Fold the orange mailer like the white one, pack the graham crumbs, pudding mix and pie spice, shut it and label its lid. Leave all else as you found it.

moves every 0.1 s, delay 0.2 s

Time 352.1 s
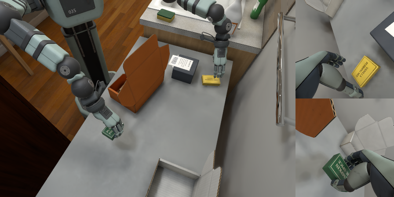C557 R468660320493599484586498450045t513511604i517569605m503569606r490569602e396578370 L585667402518598512506486599078t512506605i518416605m503415605r490415602e524602457

L498510500498501500500
Rt499512499m501497499 L498521500496503500500
L499526501496503500500
L499525501496503500500
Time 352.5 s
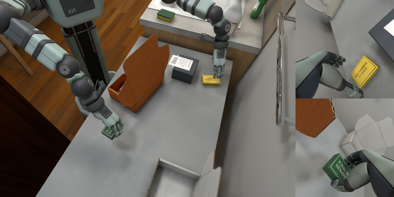C557 R468660319493599485586498449045t513511604i517569605m503569605r490569602e396578370 L585673401518598508509490599078t512506605i518416605m503415605r490415602e524605457

L497522500497502500500
L496519501
L497518501
L497516502
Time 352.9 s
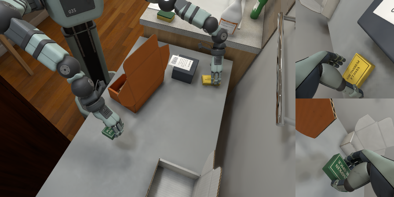C557 R468660320493599484586498450046t513511604i517569605m503569605r490569602e396578370 L586682401518598505511493599078t512506605i518416605m503415605r490415602e522615456

L496509502
L497502502
hold
hold
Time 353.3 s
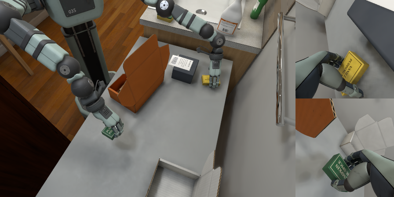C557 R468660320493599484586498449046t513511604i517569605m503569605r490569602e396578370 L586688401518598505511493599078t512506605i518416605m503415605r490415602e521620456

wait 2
Lt500497500i500504500m500504500r500503500
Lt500495500i500506500m500505500r500505500
Li500505500m500505500r500505500
Lt500496500i500505500m500505500r500505500
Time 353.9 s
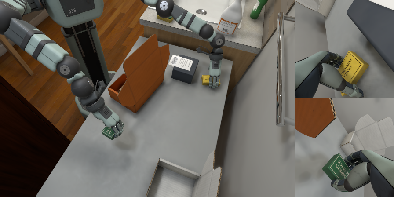C557 R468660320493599484586498449046t513511604i517569605m503569605r490569602e396578370 L586688401518598505511493599074t512504605i517418605m503417605r490416602e521620456

Lt500496500i500505500m500505500r500505500
Lt500496500i500505500m500505500r500505500
Lt500496500i500505500m500505500r500505500
Lt500496500i500505500m500505500r500505500
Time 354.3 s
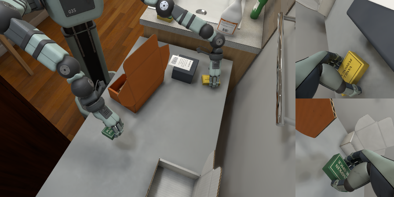C557 R468660320493599484586498450046t513511604i517569605m503569605r490569602e396578370 L586688401518598505511493599062t513499605i517425605m503424605r490423602e521620456

Lt500496500i500505500m500505500r500505500
Lt500496500i500501500m500505500r500505500
Lt500501500m500505500r500505500
Lt500498500i500502500m501500500r500505500
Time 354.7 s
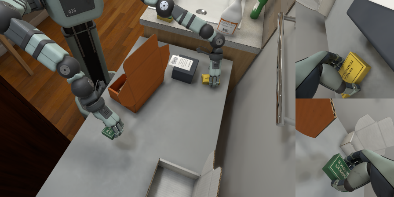C557 R468660320493599484586498450046t513511604i517569605m503569605r490569602e396578370 L586688401518598505511493599054t512496605i517429605m503429605r490429602e521620456

Lt500493500i500504500m500501500
Lt500487500i500506500r500501500
Lt500487500i500506500m500502500
Lt500487499i500507499m500504499
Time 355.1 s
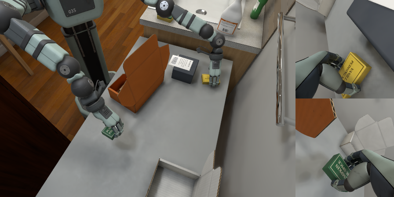C557 R468660320493599484586498450046t513511604i517569605m503569605r490569602e396578370 L586688401518598505511493599053t513496605i517430605m504430605r490433602e521620456

Lr500502500
Lt500489499
Li500507500
Lm500503500
L497496502
L497482501e511475508
L496466501e518456515
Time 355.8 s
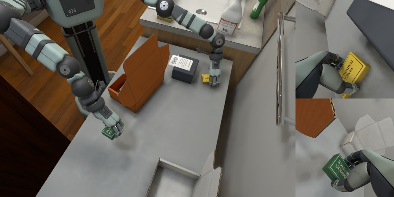C557 R468660320493599484586498450046t513511604i517569605m503569605r490569602e396578370 L586687401518598505511493599051t513494604i518431605m503431605r490432602e521620456

L495457502
L495458502
L494461503
L492465505
